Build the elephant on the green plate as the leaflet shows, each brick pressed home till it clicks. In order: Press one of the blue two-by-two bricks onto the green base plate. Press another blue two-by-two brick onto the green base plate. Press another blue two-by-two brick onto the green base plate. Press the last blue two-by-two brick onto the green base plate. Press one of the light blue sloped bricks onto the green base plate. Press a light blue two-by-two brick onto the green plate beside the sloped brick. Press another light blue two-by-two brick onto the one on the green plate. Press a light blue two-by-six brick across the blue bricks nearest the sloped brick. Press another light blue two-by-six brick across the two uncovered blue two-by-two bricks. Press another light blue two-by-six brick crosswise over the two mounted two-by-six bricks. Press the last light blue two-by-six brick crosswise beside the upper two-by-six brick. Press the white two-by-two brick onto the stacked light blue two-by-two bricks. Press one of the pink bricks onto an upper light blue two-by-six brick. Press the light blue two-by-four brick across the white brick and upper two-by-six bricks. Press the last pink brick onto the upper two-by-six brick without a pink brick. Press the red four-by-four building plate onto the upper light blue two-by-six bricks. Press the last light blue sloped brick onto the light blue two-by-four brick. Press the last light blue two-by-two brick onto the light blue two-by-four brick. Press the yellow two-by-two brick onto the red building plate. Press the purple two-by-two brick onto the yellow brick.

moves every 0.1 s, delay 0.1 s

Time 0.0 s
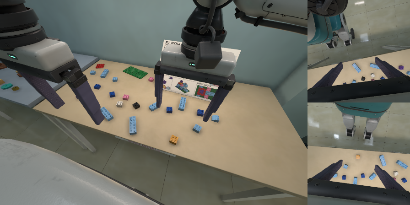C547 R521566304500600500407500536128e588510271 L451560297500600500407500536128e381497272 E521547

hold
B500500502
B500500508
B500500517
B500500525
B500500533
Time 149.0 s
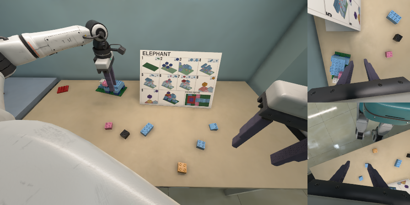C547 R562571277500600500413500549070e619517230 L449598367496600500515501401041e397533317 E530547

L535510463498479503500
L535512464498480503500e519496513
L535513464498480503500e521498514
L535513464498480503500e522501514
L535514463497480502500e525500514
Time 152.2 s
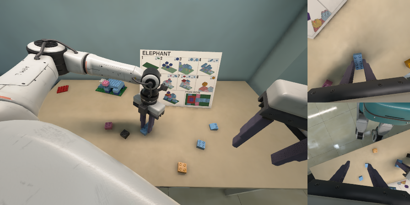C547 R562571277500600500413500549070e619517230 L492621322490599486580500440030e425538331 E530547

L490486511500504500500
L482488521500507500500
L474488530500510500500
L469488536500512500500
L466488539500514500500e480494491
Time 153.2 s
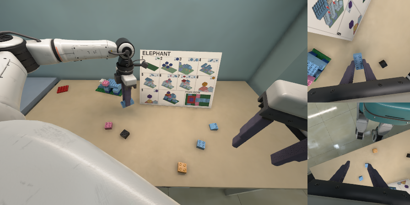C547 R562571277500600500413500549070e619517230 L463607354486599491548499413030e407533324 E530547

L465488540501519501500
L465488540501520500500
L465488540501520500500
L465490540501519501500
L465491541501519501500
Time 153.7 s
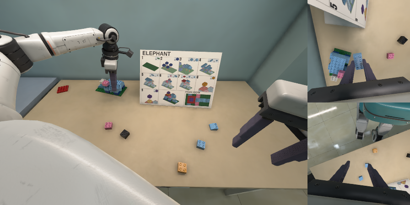C547 R562571277500600500413500549070e619517230 L441600378484599498511499401030e404532322 E530547

L466493541500519501500e508495504
L466494541501518501500
L468495538501516501500
L471496535501514501500
L477499528501512501500
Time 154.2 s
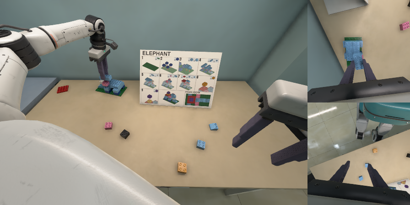C547 R562571277500600500413500549070e619517230 L425597397484599502483499402030e409531324 E530547

L483503521501509501500
L491508512
L498511505501501500500
L500508501
L500503500
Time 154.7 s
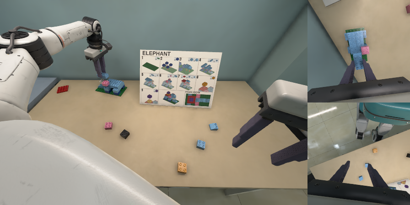C547 R562571277500600500413500549070e619517230 L418600404483598505473500404030e415532328 E530547

hold
hold
L502505500500501500500
L502509499
L501510499500501500500
L500508499
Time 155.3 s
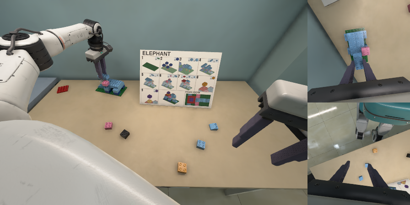C547 R562571277500600500413500549070e619517230 L419603404483598505472500404030e414534327 E530547

L501506499
L500505499
L499504500
L499503500
L500503500
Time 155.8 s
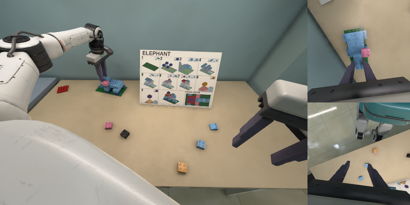C547 R562571277500600500413500549070e619517230 L418606404483598505471500404030e414535327 E530547

L499502501
L499502501
L499503500
L500506500
L500510500
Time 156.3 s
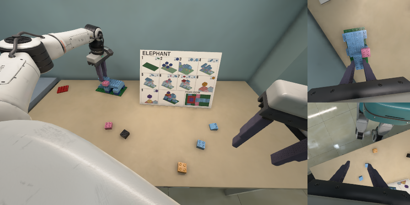C547 R562571277500600500413500549070e619517230 L418607404483598505471500404030e414535327 E530547

L500514500
L500516500
L500515500
hold
hold
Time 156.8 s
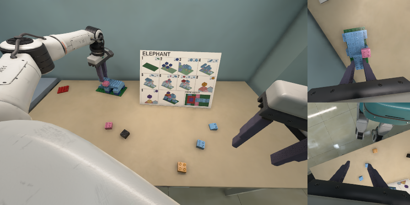C547 R562571278500600501413499549070e619517231 L418608405483598506471501404030e414536328 E530547

L500507500
L500501500500500500510
L500500500
hold
hold
hold
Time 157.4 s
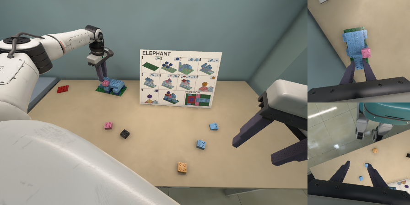C547 R562571277500600500413500549070e619516230 L418607404483598506471501404040e413535327 E530547

L500499500
hold
hold
hold
L500493500
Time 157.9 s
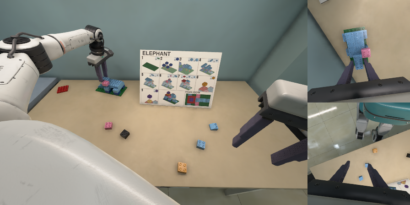C547 R562571277500600500413500549070e619517230 L418607404483598506471501404040e413535327 E530547

L501486499
L503485492500499499500
L505488483499497499500
L510491471499495497500
L515493460498494495514
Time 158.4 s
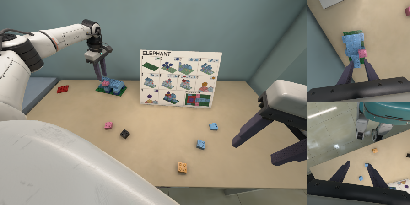C547 R562571277500600500413500549070e619517230 L421601397485599505475501403040e406533323 E530547

L517497452497493491500
L518502449497492489500
L518508447497492487500
L519511448497492485500
L518512448497491485500
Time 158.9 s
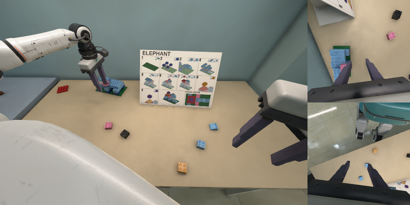C547 R562571277500600500413500549070e619517230 L430602373502600501488501401054e390535310 E530547

L518512448497491485500
L518510448498491486500
Re500500500 L518509449499492487500e477510455
L518508451499493488500
L517507453499493490500
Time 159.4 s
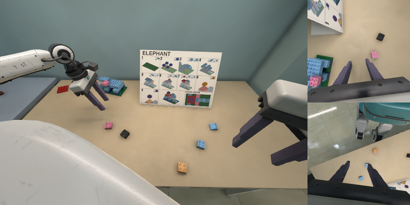C547 R562571277500600500413500549070e619517230 L439607345526596502504501400054e375539288 E530547

L513506459499495494500
L511505468499497497500
L507507481499498498500
L503509491
L501506497
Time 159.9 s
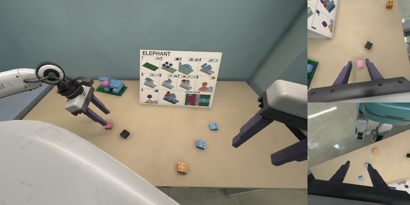C547 R562571277500600500413500549070e619517230 L445611328534594504511500401054e370541272 E530547

L500502499500500500500
hold
L500500500
L500502500500500500491
L500511500
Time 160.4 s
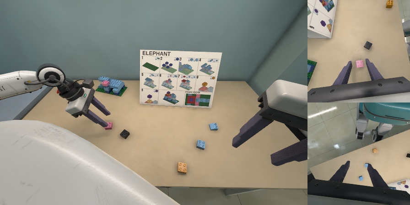C547 R562571277500600500413500549070e619517230 L446612328534594504512500401054e370541271 E530547

L501521499500499500500e501501503
L501523499e501503503
L500519500e501499504
L500513500e501498504
L500508500e500501501
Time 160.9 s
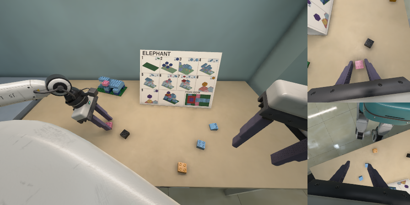C547 R562571277500600500413500549070e619517230 L446622327534594504512500401045e371541273 E530547

L500504500e500502500
L500501501500500500460e500499501
L500500500500500500460
L500500500500500500460
hold
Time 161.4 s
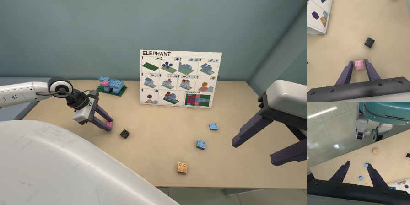C547 R562571277500600500413500549070e619517230 L446623327534594504512500401040e371541274 E530547

L500500500500500500460
hold
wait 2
L500492500
L500485501
L499484506500498500500
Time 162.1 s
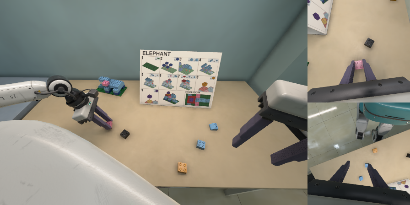C547 R562571277500600500413500549070e619517230 L446621327534594504512500401030e371541273 E530547

L497486514500495500500
L494487527500491500500
L492487538500486500500
L490486546500482500500
L489485550500479500500
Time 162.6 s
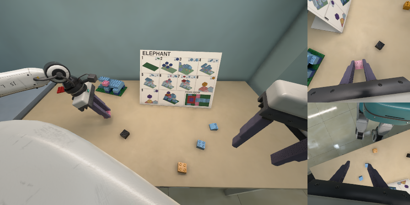C547 R562571277500600500413500549070e619517230 L442612344533594511533499406030e372540279 E530547

L489483552501478500500
L489482552501477501500
L489482551500477501500
L490483551500477501500
L491485552501477501500
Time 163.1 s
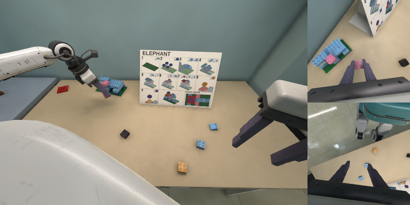C547 R562571277500600500413500549070e619517230 L436604369526594521566499425030e377538290 E530547

L492488552501478501500
L492490552501479500500
L492491553501480500500
L493493550501482501500e528492530
L494495545501485501500e528490526
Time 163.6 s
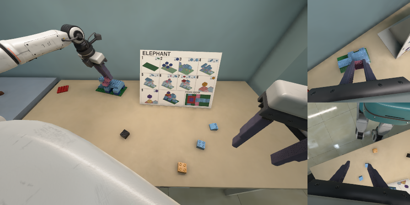C547 R562571277500600500413500549070e619517230 L432598397516594529590498457030e388535308 E530547

L495497536502488501500
L495501527502491501500
L497508514
L499512505500499500500
L500509500
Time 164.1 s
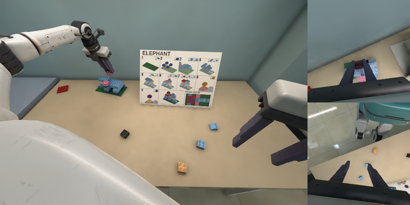C547 R562571277500600500413500549070e619517230 L430598412509594533596500472030e399533318 E530547

hold
hold
hold
L500504500
L500508499
L500510499
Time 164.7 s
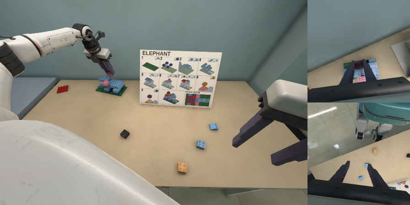C547 R562571277500600500413500549070e619517230 L430601412510594532596500472030e400533319 E530547

L499509499
L499507499
L500506500
L500504500
L500503500
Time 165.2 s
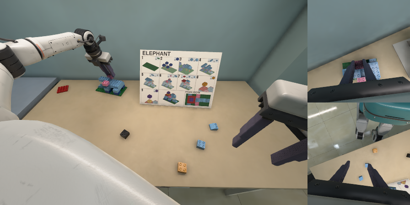C547 R562571277500600500413500549070e619517230 L430605411510594532596500472030e399535318 E530547

L500502499
L500502500
L500502500
L500502500
L500505500
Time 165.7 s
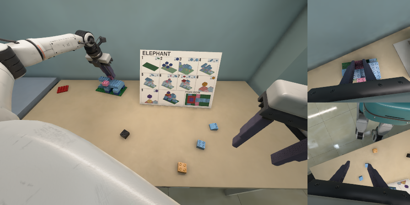C547 R562571277500600500413500549070e619517230 L430606411510594532596500472030e399535318 E530547

L500509500
L500508500500500500500
hold
hold
L500503500
L500500500500500500511
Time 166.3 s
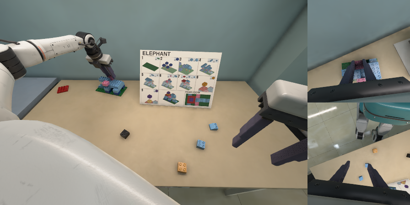C547 R562571277500600500413500549070e619517230 L430607412510594533596500472030e399535319 E530547

hold
hold
hold
hold
hold
L500492500
